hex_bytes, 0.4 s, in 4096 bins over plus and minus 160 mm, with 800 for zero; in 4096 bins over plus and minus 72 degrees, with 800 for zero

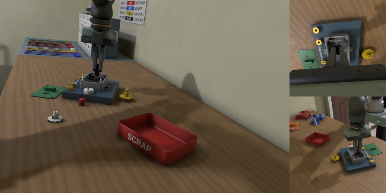R -138 167 761, 0 100 0, 100 0 0, 8. Camera 256, 5 32 95, 99 -14 0

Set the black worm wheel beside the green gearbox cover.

81A6426B5800800800FFF
